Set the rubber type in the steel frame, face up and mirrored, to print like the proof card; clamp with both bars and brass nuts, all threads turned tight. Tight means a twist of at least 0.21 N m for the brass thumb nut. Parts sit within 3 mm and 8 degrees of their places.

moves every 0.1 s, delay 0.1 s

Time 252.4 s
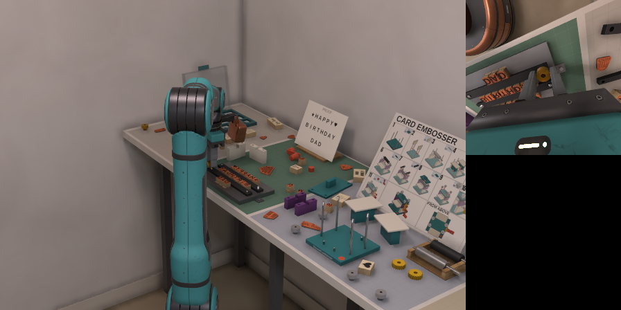C524 R483758819500600500464500593027

R500499499500570500500
R500499499500570500500
R500499500500570500500
R500499500500569500500
R500499500500569500500
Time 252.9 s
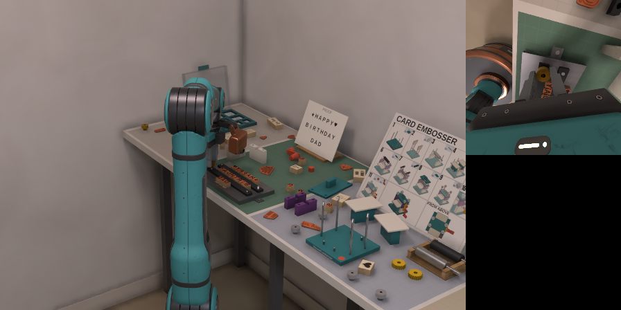C524 R483758819500600500558500582027

R500499499500566500500
R500499500500548500500
R500499500500527500500
R500499500500511500500
hold
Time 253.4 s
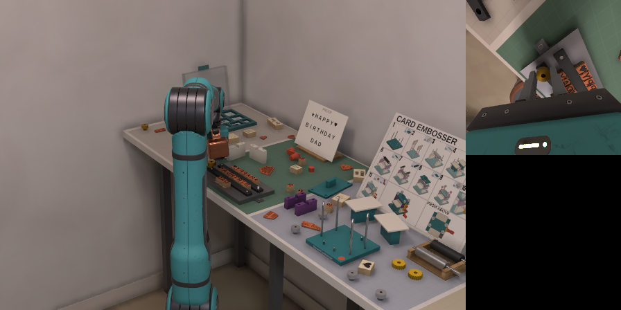C524 R483758819500600500599500517027

hold
hold
hold
R500499500500500500510
R500499500500500500509
hold
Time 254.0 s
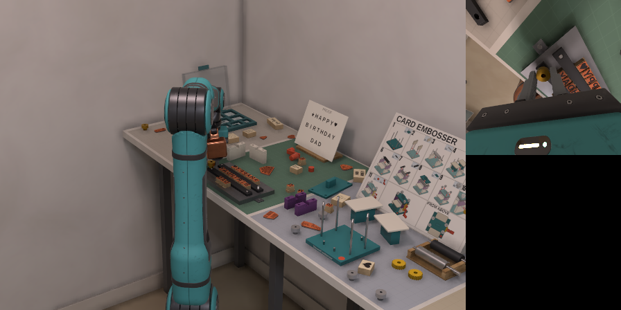C524 R483758819500600500599500514033

hold
R500499498501488500500
R500499498500467500500
R500499498500448500500
R500499499500436500500
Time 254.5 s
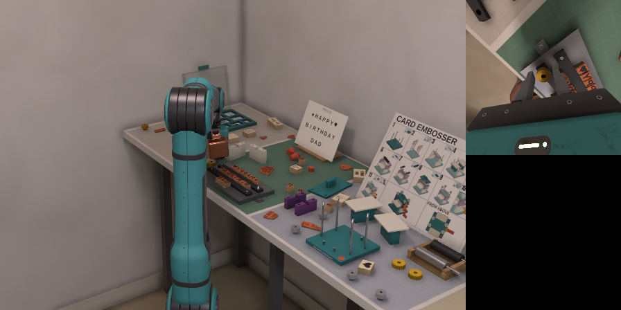C524 R483758819500600500597500525036

R500499499500432500500
R500498499500431500500
R500498499500430500500
R500498499500430500500
R500499499500430500500
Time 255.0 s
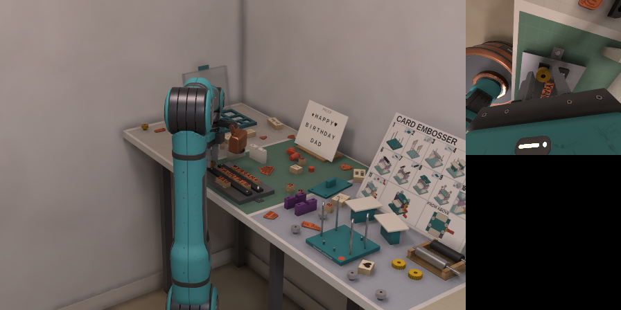C524 R483758819500600500538500592036

R500499499500430500500
R500499499500430500500
R500499499500430501500
R500499499501431501500
R500499499501431501500
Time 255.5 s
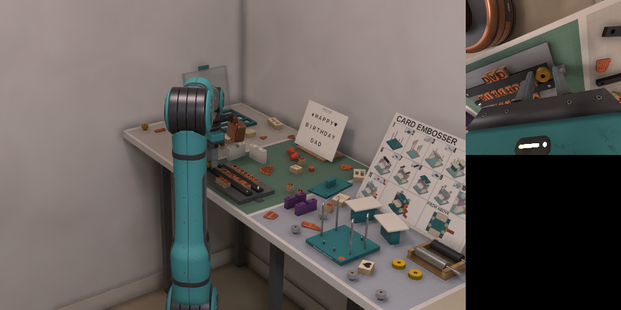C524 R483758819500600499444501583036

R500498498501431500500
R500498498500430500500
R500498499500430500500
R501499499500430500500
R501499499500430500500
